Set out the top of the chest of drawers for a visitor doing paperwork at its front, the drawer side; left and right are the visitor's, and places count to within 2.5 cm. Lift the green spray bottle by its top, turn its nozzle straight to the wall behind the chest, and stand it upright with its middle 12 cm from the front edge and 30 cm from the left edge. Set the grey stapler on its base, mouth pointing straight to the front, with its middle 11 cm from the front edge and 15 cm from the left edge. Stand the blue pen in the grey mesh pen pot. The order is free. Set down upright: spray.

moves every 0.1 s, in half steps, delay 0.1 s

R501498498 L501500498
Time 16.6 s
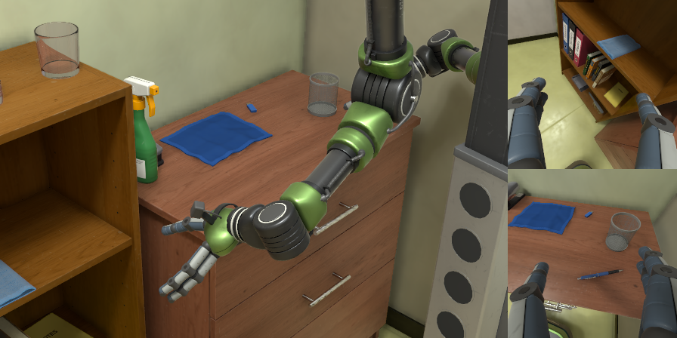C530 R575713713432557547550488586126t500425646i512574647m488574647e635655621 L470714536419559503490482598126t500575645i512426647m488426647e565651580

hold
hold
R501500498
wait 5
R501500498t500501500i500499500m500499500
R498506499501498498500t500509500i500491500m500491500 L500498500498498495500
R496514498503492495500t500512500i500488500m500488500 L500498500495494487500
R496522500505484485500t500511499i500489499m500489499 L499498502490490475500
R495526502510472476500t500510499i500490499m500490499 L499496502486486464500
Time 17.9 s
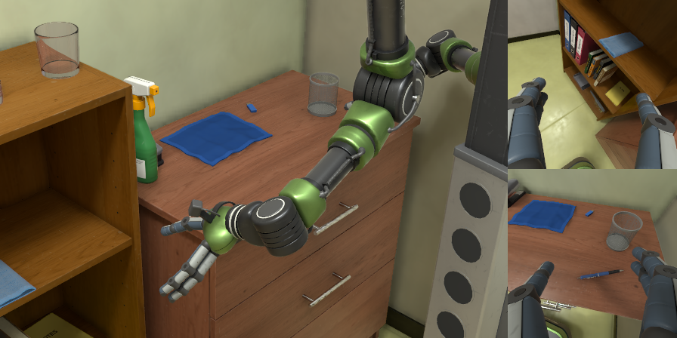C530 R575715713432558545546486588108t500437646i512562647m488562647e635655622 L470714536423564499486485598126t500575645i512426647m488426647e567650580

R494528504512462466500t500511500i500489500m500489500 L497496501486482460500
R492528503515452460500t500512500i500488500m500488500 L497494501486482460500
R492526503515446456500t500512500i500488499m500488499 L498494499489484468500
R490526502515444456500t500512495i500488494m500488494 L498494499494490477500
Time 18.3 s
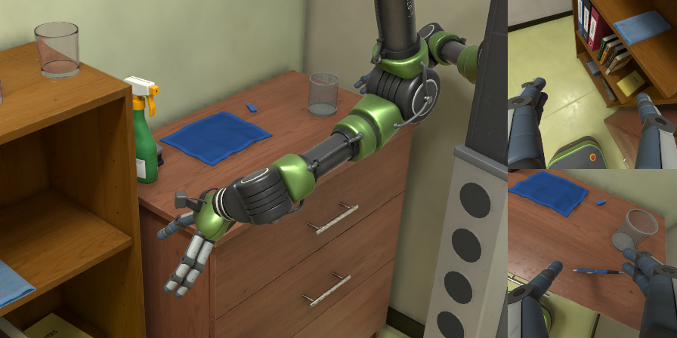C530 R574720713436569534520472594080t500451645i512548646m488548646e633655630 L470714536440579487475496597126t500575645i512426647m488426647e573649578

R492526503515442456500t500512489i500487488m500487488 L499496497497494488500
R490526502515442456500t500513485i500487486m500487486 L499498497
R490524502512440457500t500511489i500489490m500489490
R491524500512440457500t500511494i500490495m500490495
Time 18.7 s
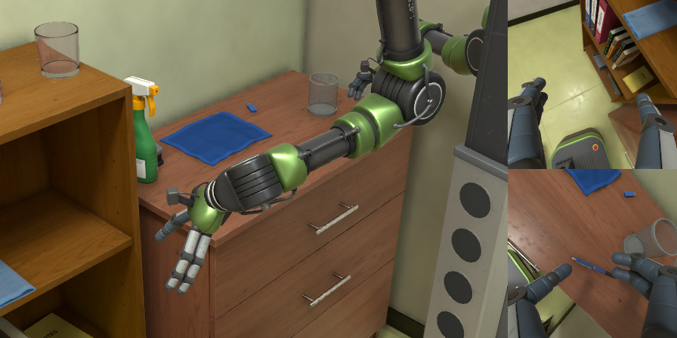C530 R572725714445581520481464591046t500467631i512530632m488530632e629654640 L469713536444582485473499596126t500575645i512426647m488426647e574649576

R491524500511438459500t500503500i500499500m500499500
R491526500511438459500t500507497i500495498m500495498
R491526500509438458500t500504500i500496500m500496500
R490526502509440458500t500507497i500495498m500495498
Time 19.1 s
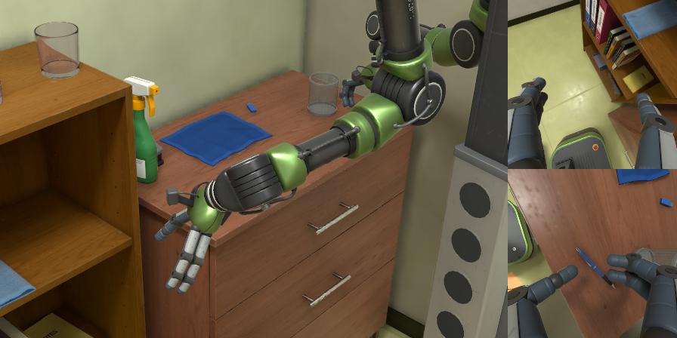C530 R571730714460591509443468576032t500475629i512524630m488524630e622652648 L469713536444582485473499596126t500575645i512426647m488426647e574649576

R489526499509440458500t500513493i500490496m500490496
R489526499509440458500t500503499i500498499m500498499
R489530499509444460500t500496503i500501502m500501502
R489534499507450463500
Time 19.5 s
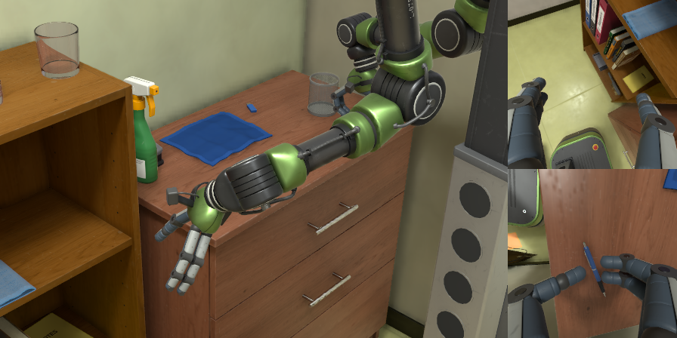C530 R570735714481598504416482550022t500480627i512520629m488520629e613648655 L469713536444582485473499596126t500575645i512426647m488426647e574649576

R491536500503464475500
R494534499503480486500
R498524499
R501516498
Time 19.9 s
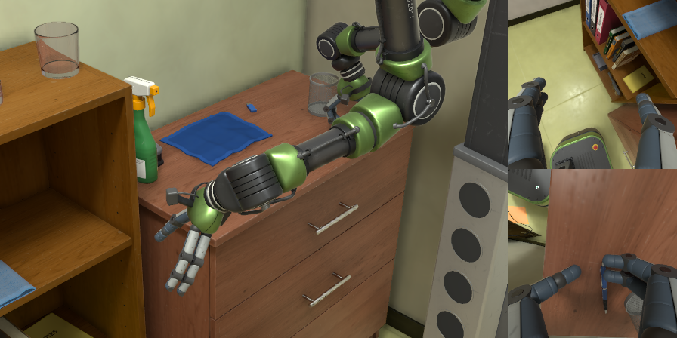C530 R568741714492600503407491536028t500477630i512521631m488521631e606645659 L469714536444582485473499596126t500575645i512426647m488426647e574649576

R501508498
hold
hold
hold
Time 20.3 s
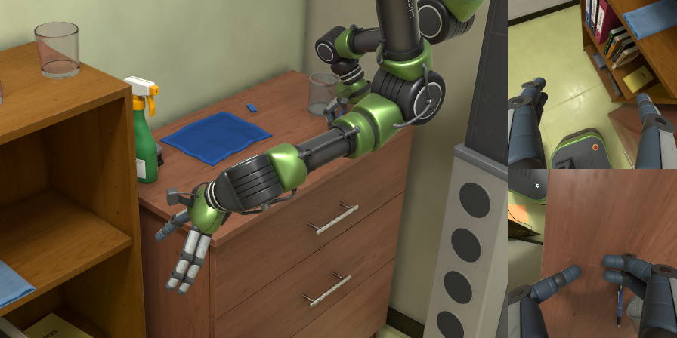C530 R568742714492600503407491536028t500477630i512521631m488521631e606644660 L469713536444582485473499596126t500575645i512426647m488426647e574649576

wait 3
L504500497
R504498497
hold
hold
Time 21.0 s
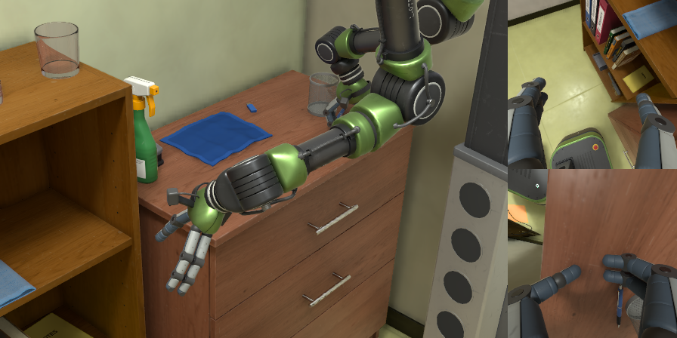C530 R569742714492600503407491536028t500477630i512521631m488521631e606644660 L470714536444582485473499596126t500575645i512426647m488426647e573649577

R501498498
hold
R500498500
R499498506503504504500
R497496514507512508500
R497496521514526518500
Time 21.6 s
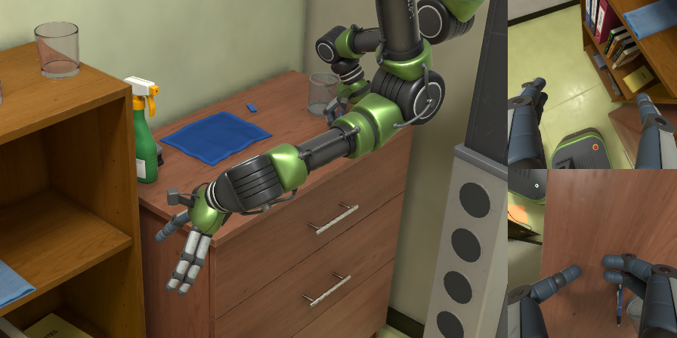C530 R568742715490599505408489538028t500477630i512521631m488521631e606644660 L470714536444582485473499596126t500575645i512426647m488426647e573649577

R496496522521540526500
R497498521526556533500
R497498521528566538500
R496498518527572540500
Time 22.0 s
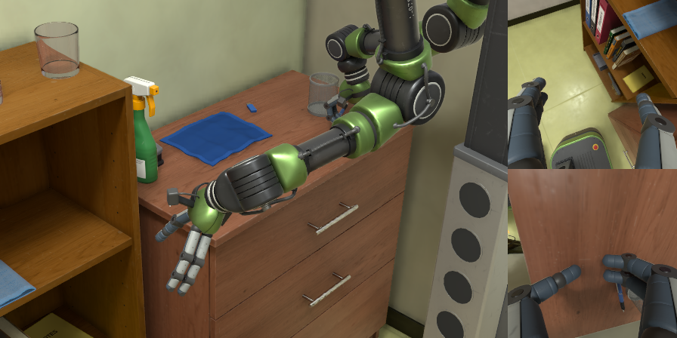C530 R567741720477594525429466561028t500477630i512521631m488521631e614649654 L470714536444582485473499596126t500575645i512426647m488426647e573649577

R496498518523576540500
R494496517518578540500
R496496518515578538500
R496498518512580539500
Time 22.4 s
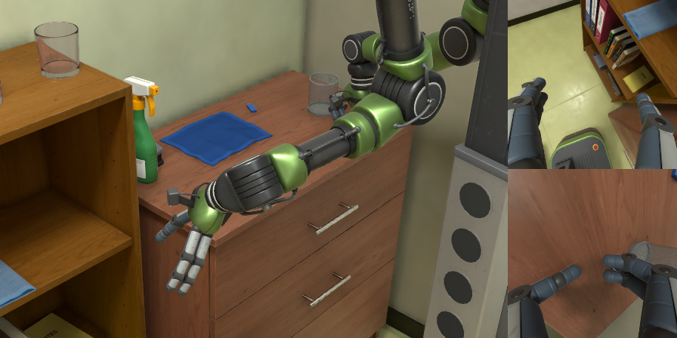C530 R566741723473586544464449578028t500477630i512521631m488521631e620652646 L470714536444582485473499596126t500575645i512426647m488426647e574649577

R494498517508580539500
R494498517503580539500
R494496517501580538500
R494496517497580538500
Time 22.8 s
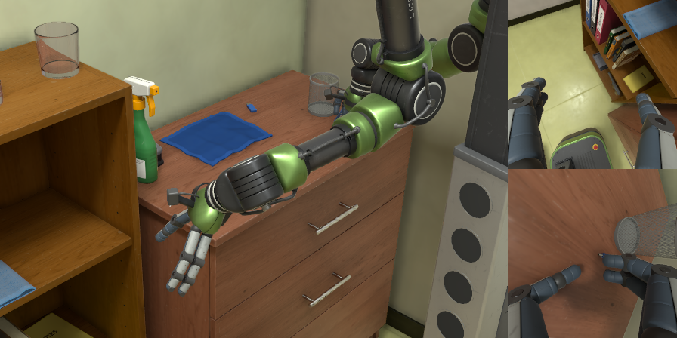C530 R565740727479578559519444581028t500477630i512521631m488521631e623653642 L470714536444582485473499596126t500575645i512426647m488426647e574649577

R493496519494580539500
R493498519491580540500
R494498517490578539500
R494498517487578540500
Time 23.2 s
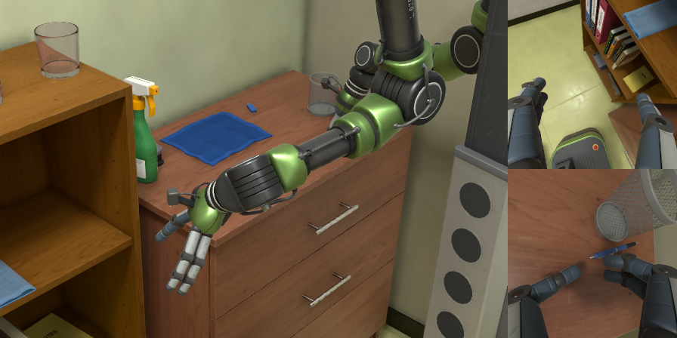C530 R564740730489577562558454567028t500477630i512521631m488521631e624653641 L470714536444582485473499596126t500575645i512426647m488426647e574649577

R493496519484576541500
R495496520482576542500
R494496522479576543500
R492496525479574543500
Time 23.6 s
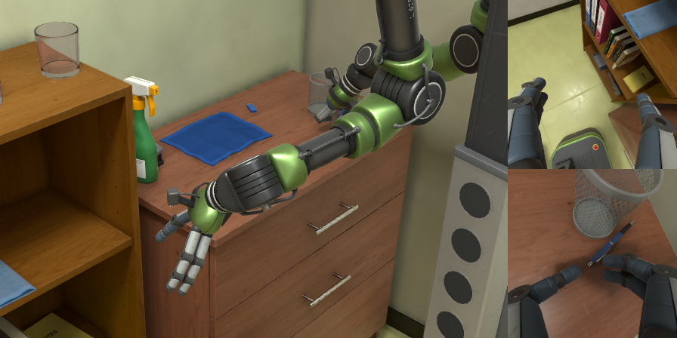C530 R563740733496582558590477538028t500477630i512521631m488521631e623653643 L470714536444582485473499596126t500575645i512426647m488426647e574649577

R490496529480568541500
R490498533484550532500
R490498535490530520500
R487498536496514509500
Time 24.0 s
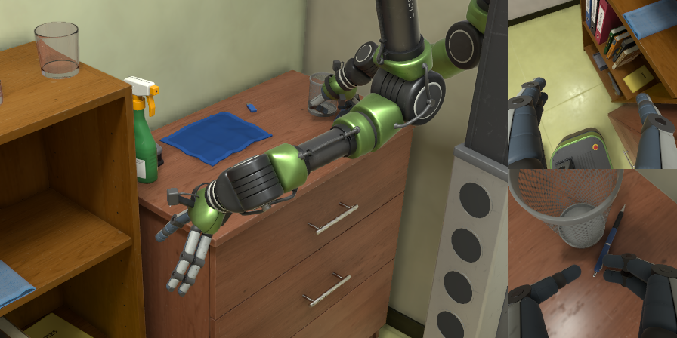C530 R561740738497586550600498509028t500477630i512521631m488521631e621652647 L470714536444582485473499596126t500575645i512426647m488426647e574649577

R488498534
R488498534
R489498532
R487498531
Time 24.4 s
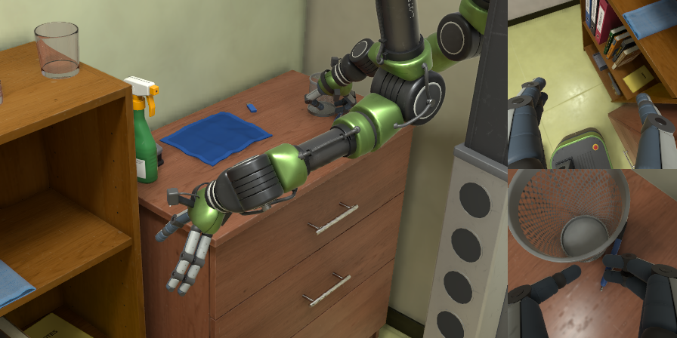C530 R559740744497587550600500506028t500477630i512521631m488521631e618650653 L470714536444582485473499596126t500575645i512426647m488426647e573649577

R488498530
R490498526
R491498522
R495498515
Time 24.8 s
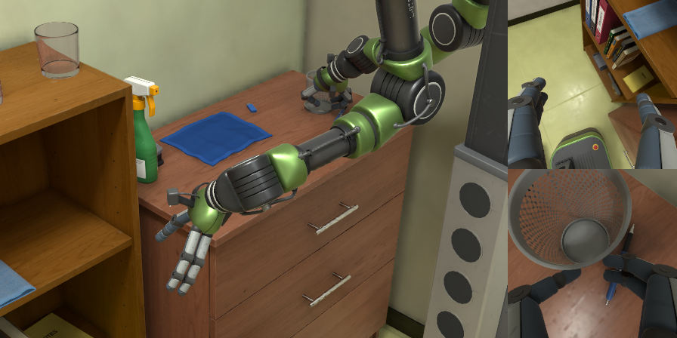C530 R557740749497587550600499506028t500477630i512522631m488521631e615647658 L470714536444582485473499596126t500575645i512426647m488426647e574649577

hold
R504498495
R511498483497502501500
R516498472487512500500
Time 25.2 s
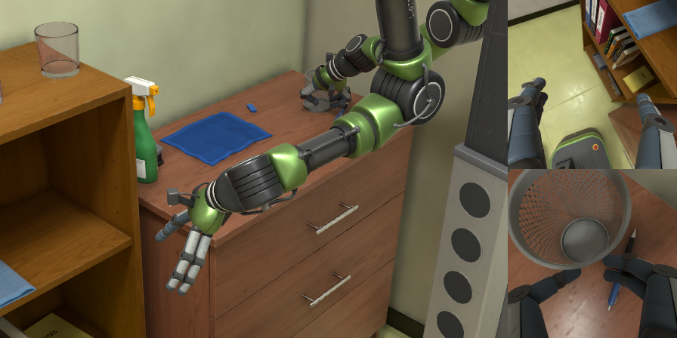C530 R557740749497587549600500506028t500477630i512521631m488521631e614647659 L470714536444582485473499596126t500575645i512426647m488426647e573649577

R518498469474524498500
R519498469459536498500
R519500474449544500500
R520500477445548504500
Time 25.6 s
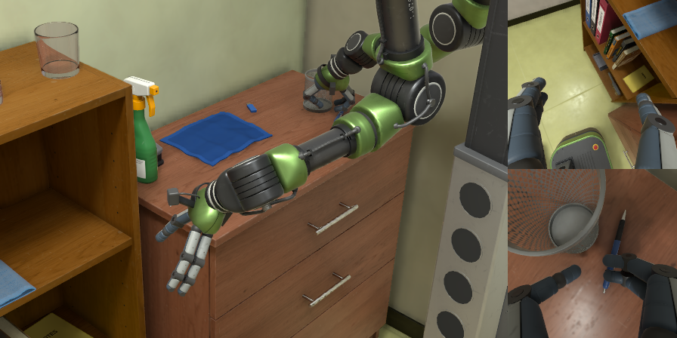C530 R560740744504595532599499490028t500477630i512521631m488521631e615647659 L470714536444582485473499596126t500575645i512426647m488426647e574649577

R520502477444548506500
R520502477452540508500
R519502478463532507500
R516502481479520506500
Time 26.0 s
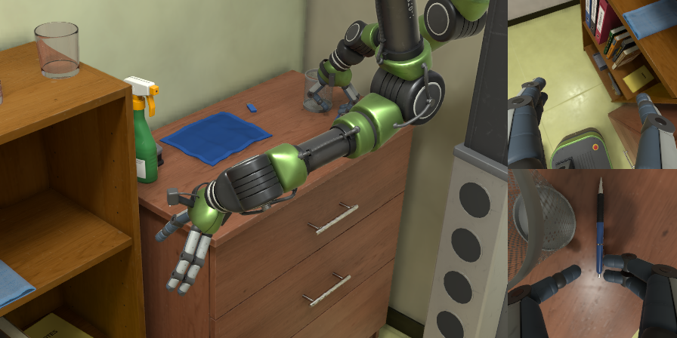C530 R563741740505600503594497467028t500477630i512521631m488521631e613644665 L470714536444582485473499596126t500575645i512426647m488426647e573649577

R511504486489510504500
R507502490
hold
hold
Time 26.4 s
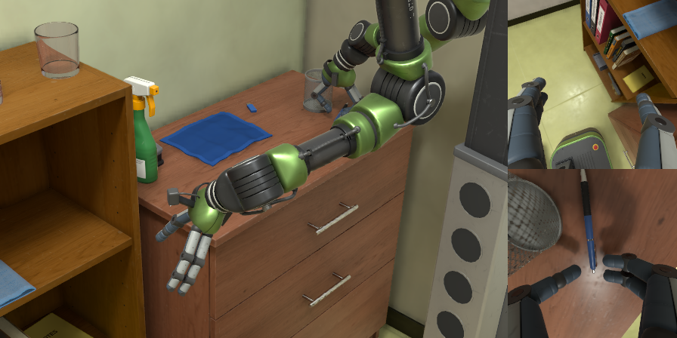C530 R564742738503600499593496463028t500477630i512521631m488521631e614645665 L470714536444582485473499596126t500575645i512426647m488426647e573649577

hold
R501504498t500503500i500498500m500498500
R502508496t500502499i500498499m500498499
R504516497t500503500i500498500m500498500
R504522497t500502499i500498499m500498499
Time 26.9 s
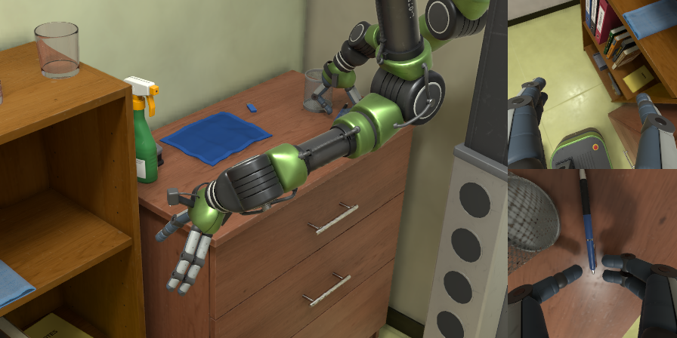C530 R565743738503600498593496463024t500479629i512520630m488520630e614644665 L470714536444582485473499596126t500575645i512426647m488426647e573649577

R504522497t500500501i500500501m500500501
R504520497t500500501i500499500
R504514497
R504510497t500501500m500499500
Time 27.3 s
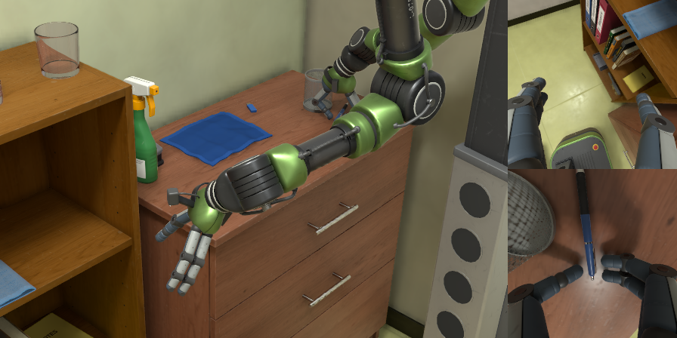C530 R565747738503600498593496463023t500480630i512519631m488520631e613643668 L470714536444582485473499596126t500575645i512426647m488426647e573649577

hold
hold
hold
Rt500504500i500496500m500495499
Rt500505500i500495500
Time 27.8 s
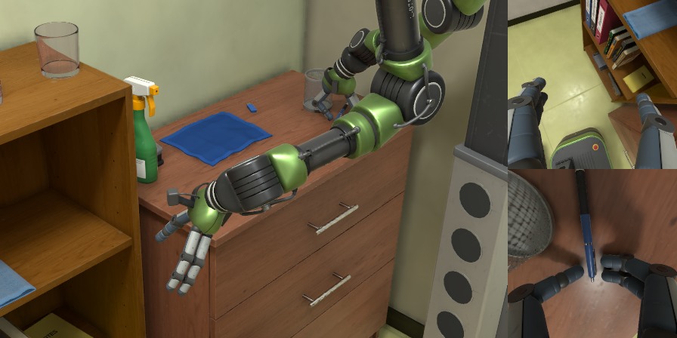C530 R565747738503600499593497463021t500480629i512518630m488519631e612642668 L470714536444582485473499596126t500575645i512426647m488426647e573649577

Ri500495500m500495499
Rt500504501i500495500m500495500
Rt500504501i500495500m500495500
Rt500504501i500495500m500496500
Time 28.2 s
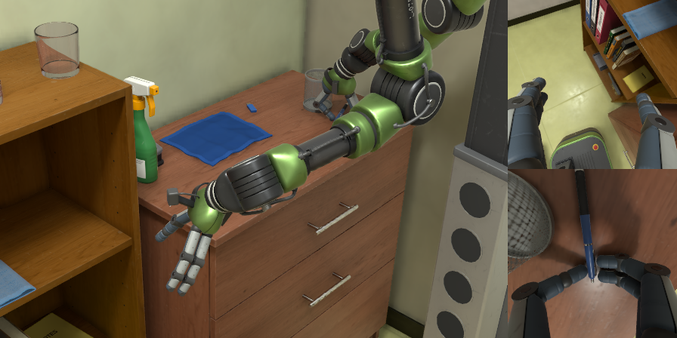C530 R565747738503600499593497463009t500486629i512513631m488512630e612642668 L470714536444582485473499596126t500575645i512426647m488426647e573649577

Rt500500499i500499500m500500499
Rt500502498i500498498m500499499
Rm500498499
R501496498t500503499
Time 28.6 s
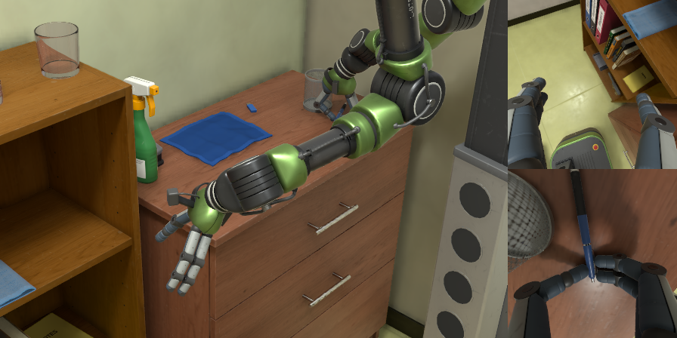C530 R565747738503600499593497463007t500487628i512511630m488512630e612642668 L470714536444582485473499596126t500575645i512426647m488426647e574649577

R501488498
R501474498
R501460498
R501454498
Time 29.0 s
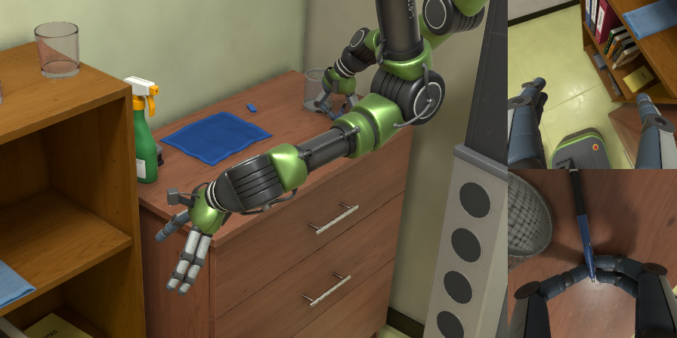C530 R565745738503600499593497463007t500487629i512511630m488511630e614644666 L470714536444582485473499596126t500575645i512426647m488426647e574649577

R501456498
R501470498
hold
hold
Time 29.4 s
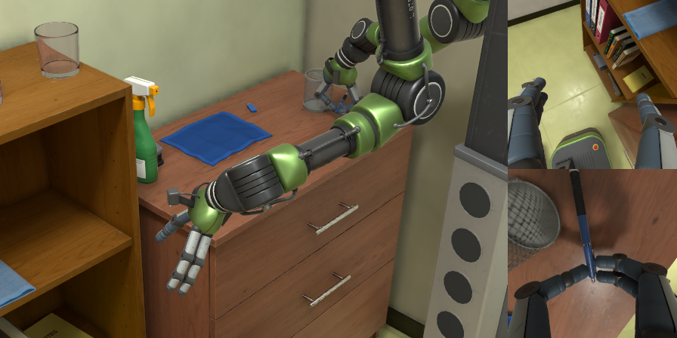C530 R565739738503600499593497463007t500487629i512511630m488511630e615646662 L470714536444582485473499596126t500575645i512426647m488426647e573649577

hold
R502498496
hold
hold
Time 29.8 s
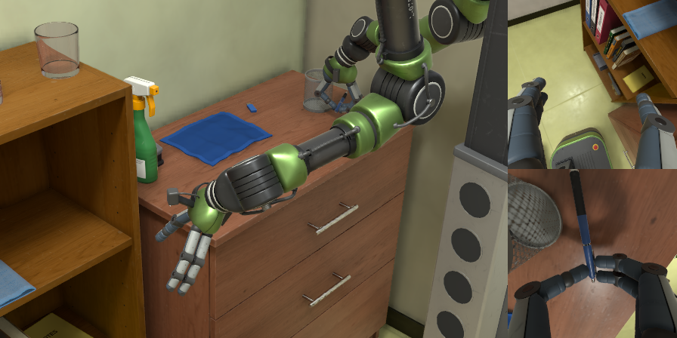C530 R565739738503600499593496463007t500487629i512511630m488511630e616646662 L470714536444582485473499596126t500575645i512426647m488426647e573649577

R501498498
R500490500
R500476500
R496448503504498497500
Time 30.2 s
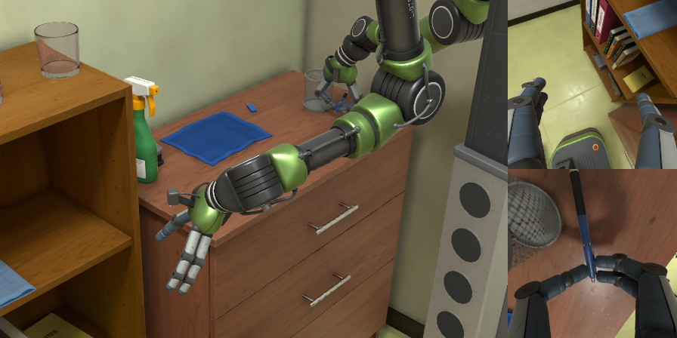C530 R565738738503600498593496463007t500487629i512511630m488511630e616646662 L470714536444582485473499596126t500575645i512426647m488426647e573649577

R493416505508492493500
R489400508519482485500
R488408507532466471500
R488426507542454460500
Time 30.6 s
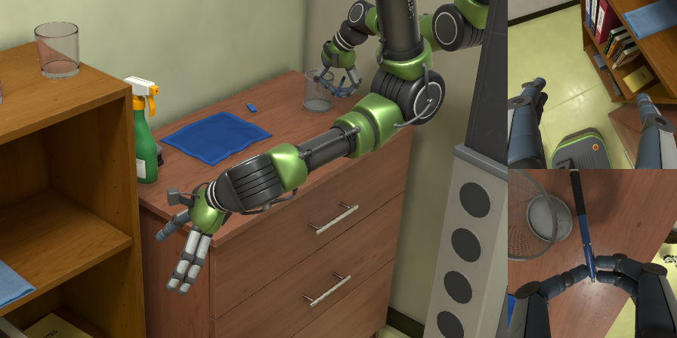C530 R564724739510599508595492471007t500487629i512511630m488511630e617648656 L470714536444582485473499596126t500575645i512426647m488426647e573649577

R486444506548446452500
R486456506547442449500
R488462505548440448500m500497499
R488466505546440447500
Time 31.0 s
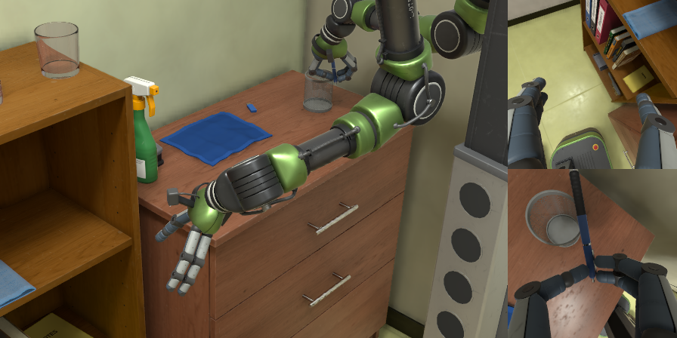C530 R562715741530585543594466500007t500487629i512511630m488511630e615650651 L470714536444582485473499596126t500575645i512426647m488426647e574649577

R490468506546440447500
R489468508544440446500
R489470508541440444500
R488470510539440443500
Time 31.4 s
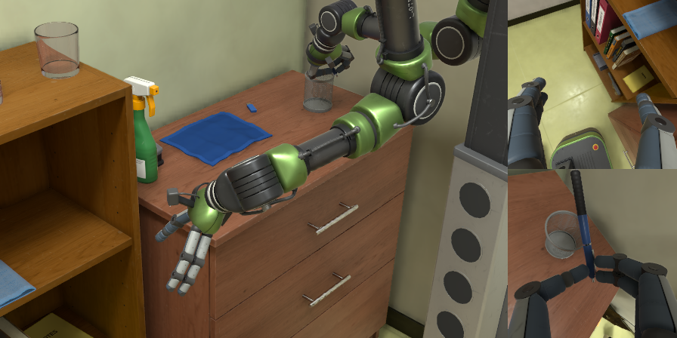C530 R560710743534564569579441516007t500487629i512511630m488511630e615651646 L470714536444582485473499596126t500575645i512426647m488426647e574649577

R488472510538440441500
R490472511538440441500
R490472511536440440500
R491472514534442439500
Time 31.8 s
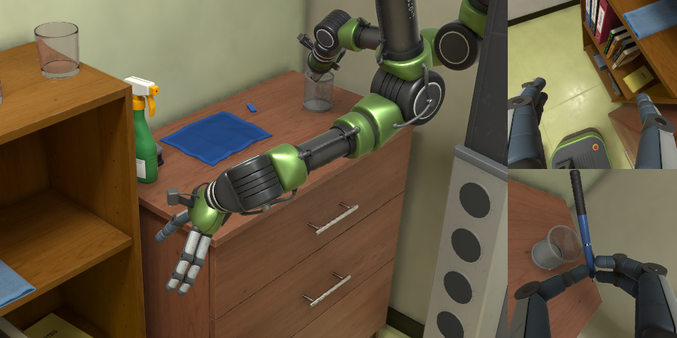C530 R558705746523537590548415523007t500487629i512511630m488511630e616652643 L470714536444582485473499596126t500575645i512426647m488426647e574649577

R491474514533442436500
R492474516534444434500
R489474517532444433500
R490474520531446433500
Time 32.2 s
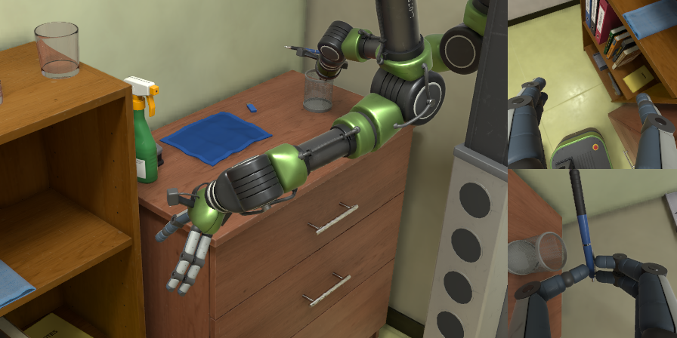C530 R556700749501514599507401514007t500487629i512511630m488511630e618653640 L470714536444582485473499596126t500575645i512426647m488426647e573649577

R490474520530448430500
R490474520530450430500
R490474520529450427500
R489474522529452427500
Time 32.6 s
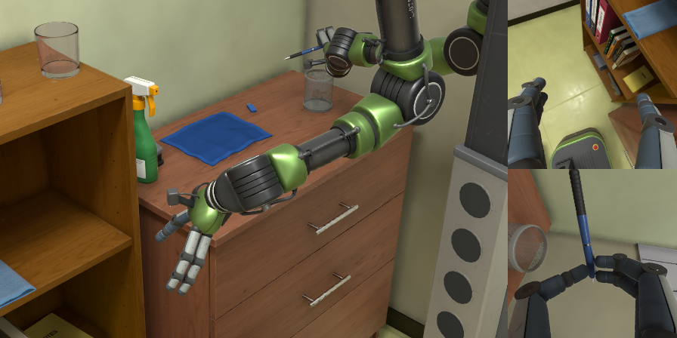C530 R553696753475503597467406494007t500487629i512511630m488511630e620653640 L470714536444582485473499596126t500575645i512426647m488426647e574649577

R489474523527454426500
R488476525528456425500
R488476525528458425500
R485476526527458422500
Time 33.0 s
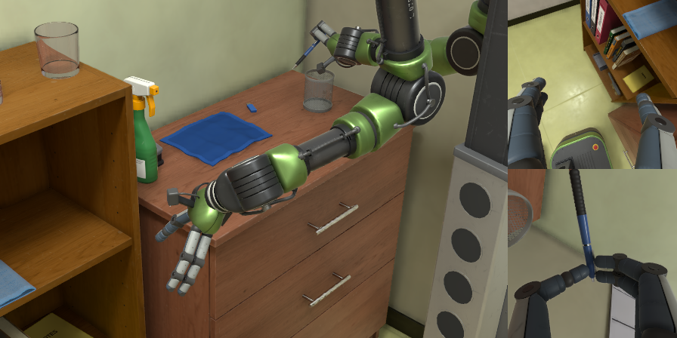C530 R551692757452504588436430468007t500487629i512511630m488511630e621653640 L470714536444582485473499596126t500575645i512426647m488426647e574649577

R485476526528460420500
R483476530528464420500
R479476534528466420500
R478498536527470426500
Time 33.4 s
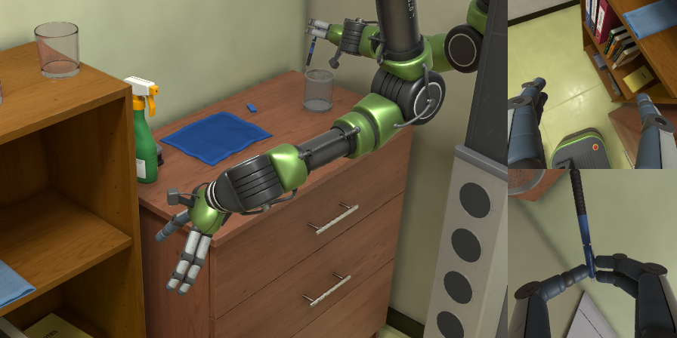C530 R547689761439516577422469445007t500487629i512511630m488511630e620652643 L470714536444582485473499596126t500575645i512426647m488426647e574649577

R482532536524476436500
R493572523518484453500
R506602505
R519610489503496488500
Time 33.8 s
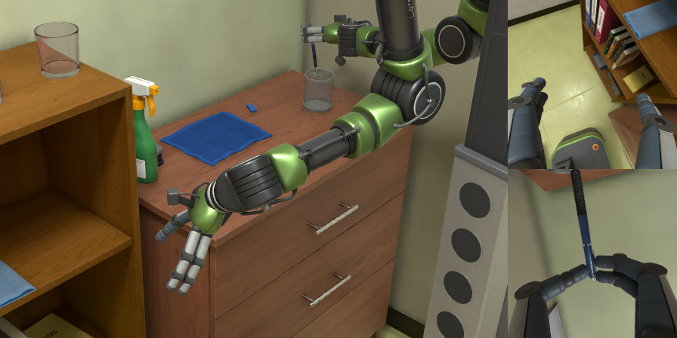C530 R546700766437526573424500435007t500487629i512511630m488511630e616650650 L470714536444582485473499596126t500575645i512426647m488426647e574649577

R522600482
R520578483
R516560486
R510542489i500499500m500497498
